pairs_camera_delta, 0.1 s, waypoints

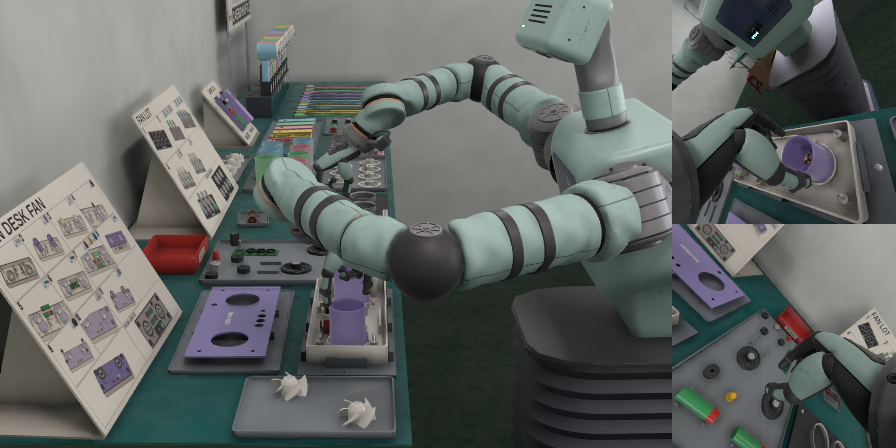R -8 -44 1818, 1 96 29, -100 0 4, 15, tips 13 20 104, 13 59 105, 5 37 62. L 17 105 1449, 1 96 29, -80 19 -58, 42, tips 13 -2 104, 12 -76 105, 5 -36 62. Base. Camera 618, -1 -96 -29

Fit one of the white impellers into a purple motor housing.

R: position x=+0 y=+0 z=-1 rotation rx=-0.1 ry=+0.5 rz=-0.3 grip=+1 thumb thumb_x=+0 thumb_y=+0 thumb_z=+0 index index_x=+0 index_y=+0 index_z=+0 middle middle_x=+0 middle_y=+0 middle_z=-1 | L: position x=-8 y=-14 z=-19 rotation rx=-0.2 ry=-6.7 rz=-2.1 grip=-10 thumb thumb_x=+0 thumb_y=-8 thumb_z=+0 index index_x=+1 index_y=+9 index_z=+0 middle middle_x=+0 middle_y=+0 middle_z=+0 | base forward=+0 left=+0 turn_left=+0.0
